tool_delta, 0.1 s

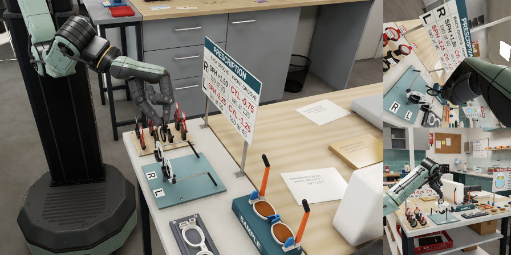R -59 439 663, 34 81 -49, 93 -20 32, 0, tips 20 47 148, 22 65 150, 8 53 79, -14 50 70. Base. Camera 1518, 2 57 82, 100 -3 0

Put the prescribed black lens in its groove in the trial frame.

R508497511501500500500t501505499i501494498m500500501r500500500 B500500500
